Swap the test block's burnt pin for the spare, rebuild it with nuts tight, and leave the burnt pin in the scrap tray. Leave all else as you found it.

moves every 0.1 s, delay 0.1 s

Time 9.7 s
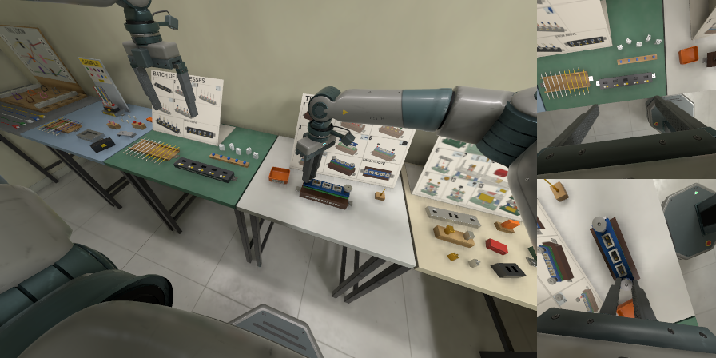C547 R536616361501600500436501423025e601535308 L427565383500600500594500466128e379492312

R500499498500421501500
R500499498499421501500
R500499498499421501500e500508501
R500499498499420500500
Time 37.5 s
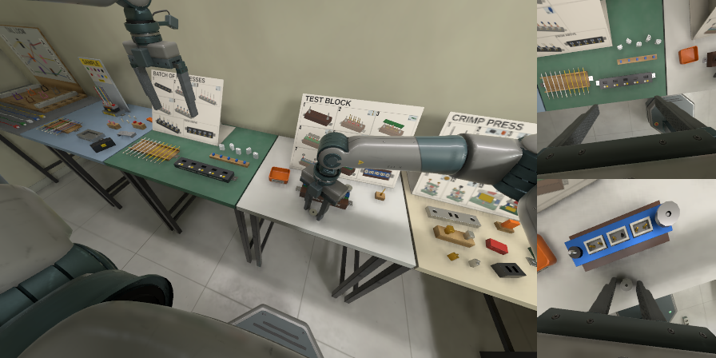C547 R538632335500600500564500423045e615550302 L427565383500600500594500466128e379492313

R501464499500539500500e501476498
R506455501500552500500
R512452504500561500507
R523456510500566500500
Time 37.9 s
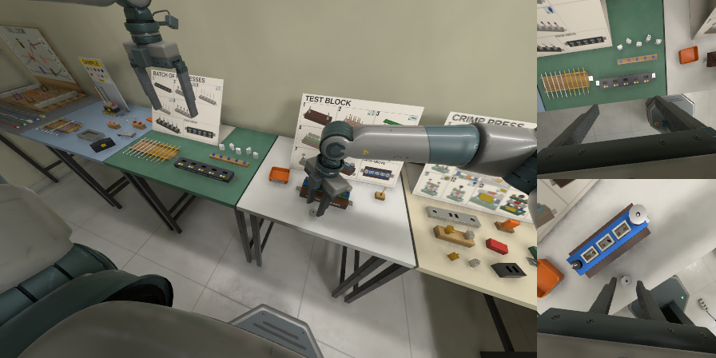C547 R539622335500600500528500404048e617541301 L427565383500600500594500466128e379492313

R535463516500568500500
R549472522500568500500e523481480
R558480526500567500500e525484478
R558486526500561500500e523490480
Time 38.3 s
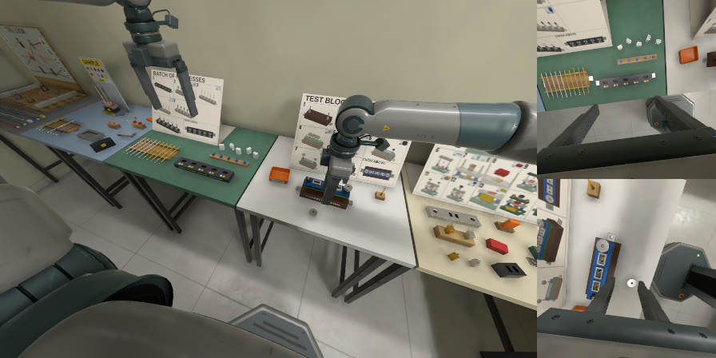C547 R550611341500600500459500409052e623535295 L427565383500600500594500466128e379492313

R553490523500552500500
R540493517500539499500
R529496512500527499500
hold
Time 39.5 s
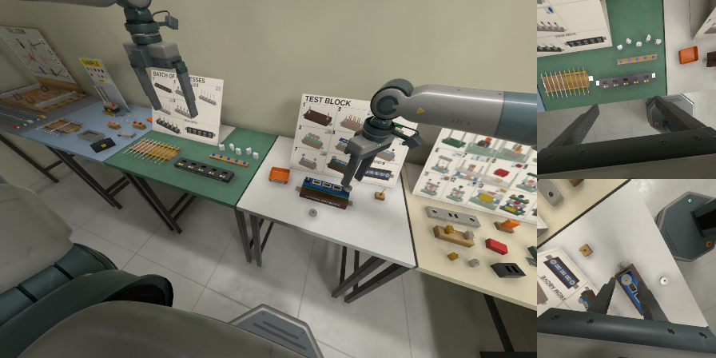C547 R568608349500600500412500452043e629534290 L427565383500600500594500466128e379492313

R500516499
R500518498500502500500
R501517499
R501513499
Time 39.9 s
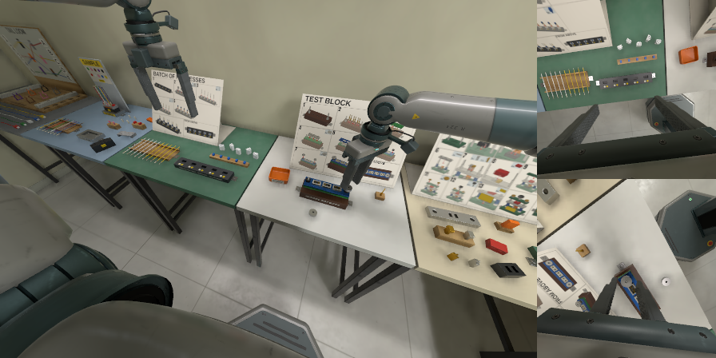C547 R568613349500600500412500453043e629537291 L427565383500600500594500466128e379492313

R500509499
R500505499
hold
hold
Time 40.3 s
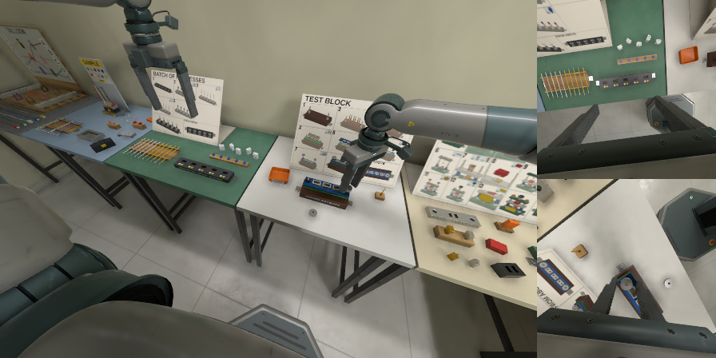C547 R568616349500600500411500454043e629538291 L427565383500600500594500466128e379492313

R501499499500500500469
hold
hold
hold
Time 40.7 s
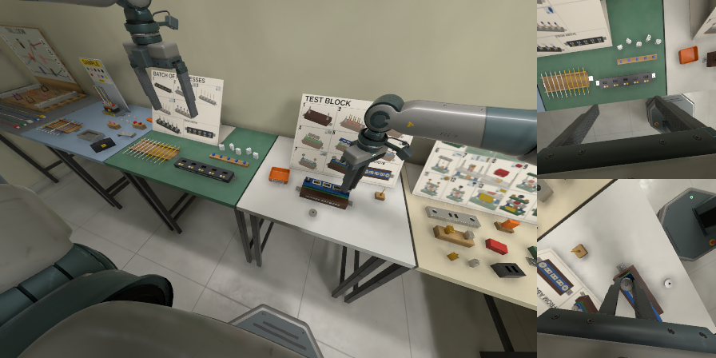C547 R568616349500600500411500454027e629538291 L427565383500600500594500466128e379492313

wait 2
R501499498500477500500
R501499498500454500500
R501499498500434500500e500505501
R501499499500426500500
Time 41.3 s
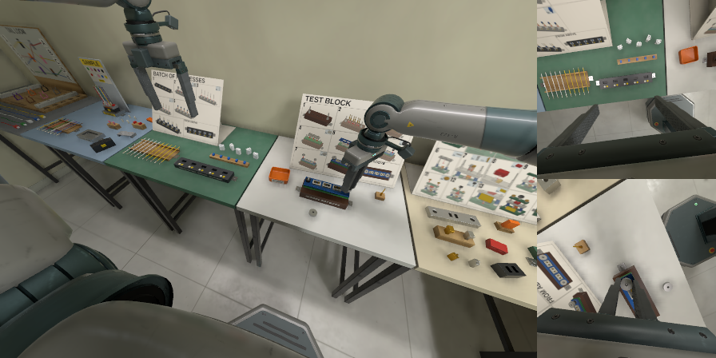C547 R568616349500600500426500433027e629539291 L427565383500600500594500466128e379492313

R501499499500422500500
R501499499500421501500
R501499499500421501500e499504501
R501499499500421501500
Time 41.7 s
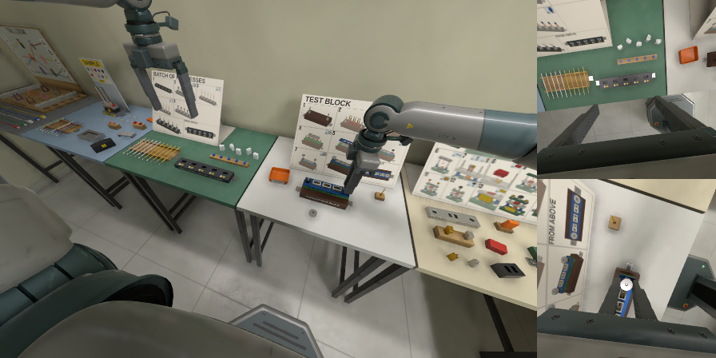C547 R568617349500600500498500400027e629541291 L427565383500600500594500466128e379492313

R501499499500421500500
R501499499500420500500
R501499499500420500500
R501499499500420500500e500505501
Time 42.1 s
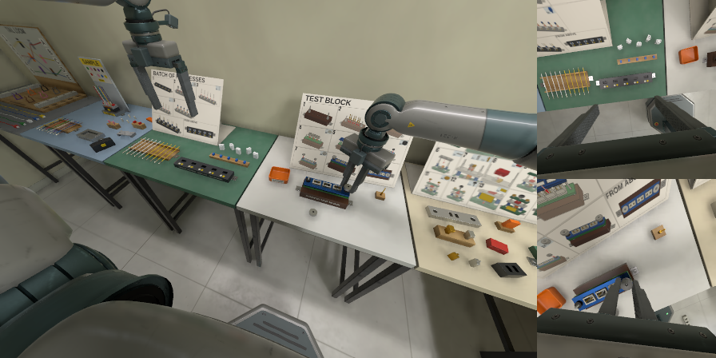C547 R568616349500600500573500431027e630542291 L427564383500600500594500466128e379492313

R501499499500421500500
R501499499500428500500
R500499499500467500500
R500499499500512500510
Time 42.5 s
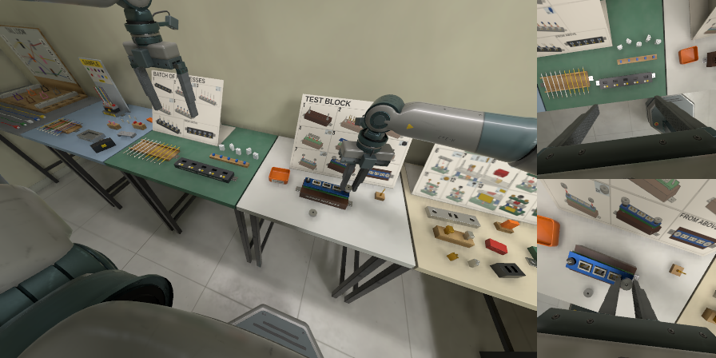C547 R568617349500600500600500504027e630544291 L427565383500600500594500466128e379492313

R500499499500550500500e498496501
R500499499500569500500
R500499499500576500500
R501499498500578500500
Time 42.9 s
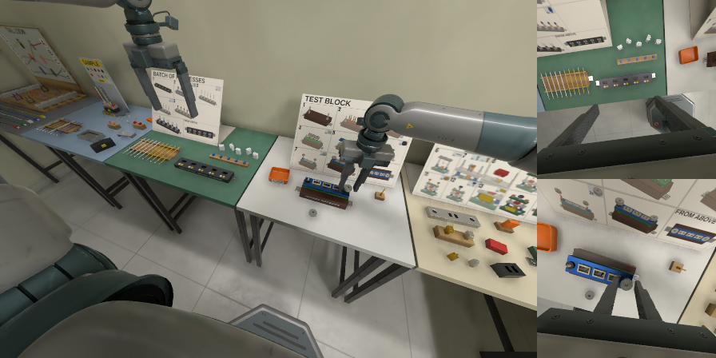C547 R568616349500600500592500461037e629542291 L427565383500600500594500466128e379492313

R501499499501579500500
R501499499501579500500e499494500
R500499499501580500500
R500499499500580500500
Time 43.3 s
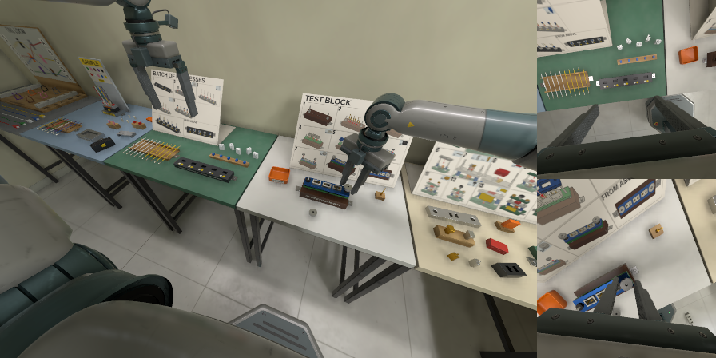C547 R568616350500600500534500406037e629540291 L427564383500600500594500466128e379492313

R500499498500580500500
R500499498500579500500
R501499499500579500500
R501499499500579500500e498493501
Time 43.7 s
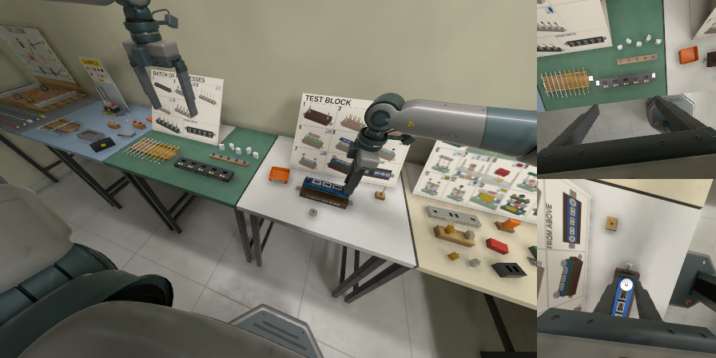C547 R568616349500600500453500412037e629539291 L427564383500600500594500466128e379492313

R501499499500579500500
R500499499500579500500
R500499498500579500500
R500500498500580499500
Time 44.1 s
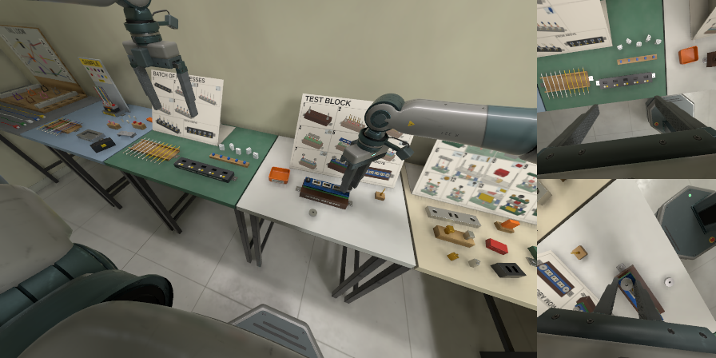C547 R568616349500600500403500476037e629537291 L427565383500600500594500466128e379492313

R501500499500580499500
R500499499500580499500e497492501
R500499499501579500500
R500498499501579500500
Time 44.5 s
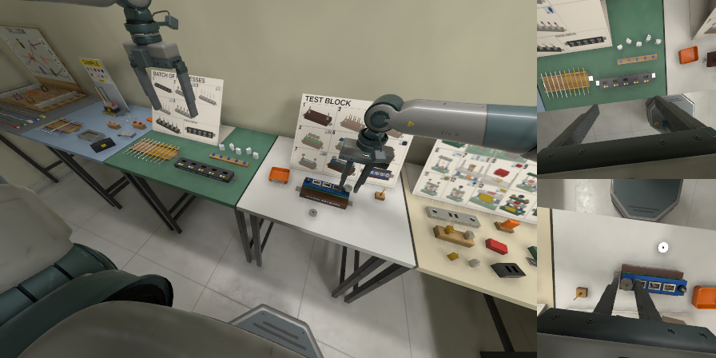C547 R568616349500600499417500556037e628535291 L427565383500600500594500466128e379492313

R501499499500579500500
R501499499500572500476
R501499499500533500500e497496502
R500499499500488500500
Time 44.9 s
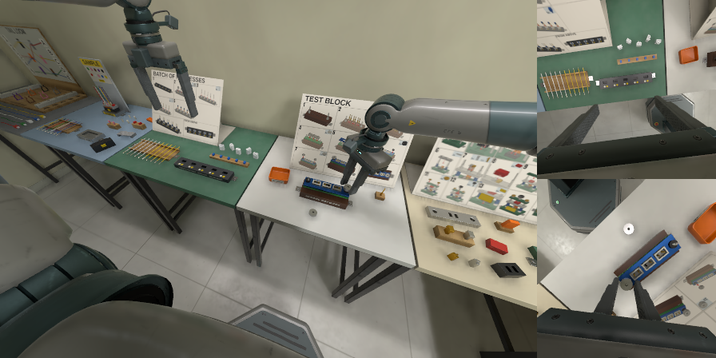C547 R568616349500600500482500598025e628533291 L427565383500600500594500466128e379492313

R500499499500450500500
R500499499500431500500
R500499499500424500500
R500499499500422500500e501509501
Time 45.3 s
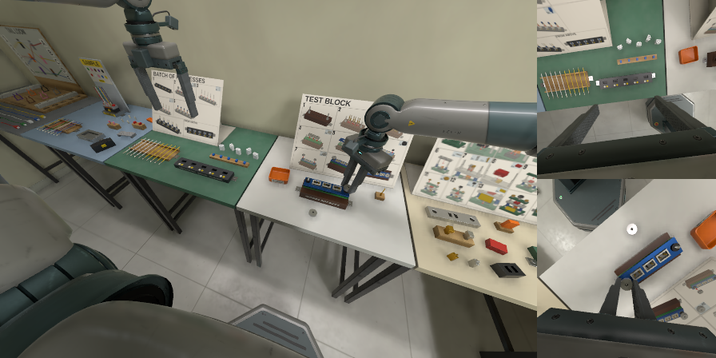C547 R568616349500600500442500582025e628535291 L427565383500600500594500466128e379492313

R500499499500421500500
R500499499500421500500
R501499499500420500500e500507501
R501499499500420500500
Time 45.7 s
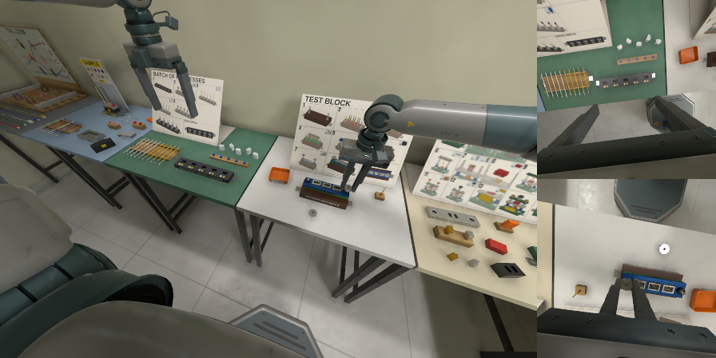C547 R568616349500600500401500513025e629537291 L427565383500600500594500466128e379492313

R501499499500420500500
R501499499500421500500
R500499499500421501500e500506501
R500499499500421501500
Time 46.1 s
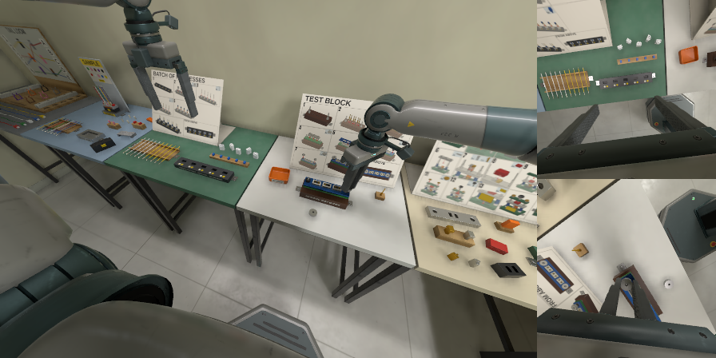C547 R568616349500600500424500435025e629539291 L427565383500600500594500466128e379492313

R500499499500421500500
R500499499500420500500
R500499499499420500500
R501499499499420500500
